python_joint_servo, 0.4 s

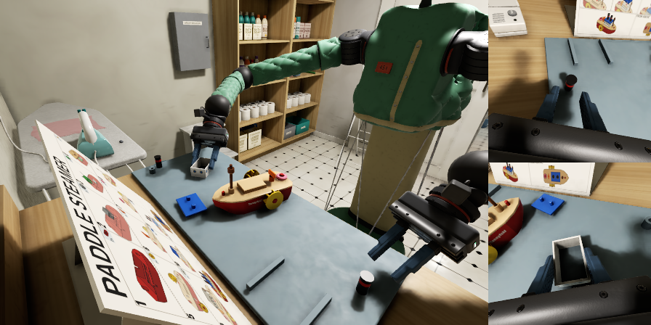R joints 67 45 -75 95 -116 40 13, 945 -151 937, 60 49 -63, 63 -77 0, 47. L joints 62 64 -70 107 -132 45 38, 880 372 960, 74 -20 -64, -26 -97 0, 35. Torso joints 685. Camera 1235 442 1300, -53 -70 -48, -80 60 1
right.servo_j([1.171, 0.788, -1.302, 1.661, -2.031, 0.696, 0.230])
right.gripper.move(0.047)
left.servo_j([1.084, 1.112, -1.214, 1.863, -2.297, 0.785, 0.670])
left.gripper.move(0.035)
torso.move(0.685)

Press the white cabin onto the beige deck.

right.servo_j([1.247, 0.795, -1.271, 1.720, -2.095, 0.818, 0.398])
right.gripper.move(0.037)
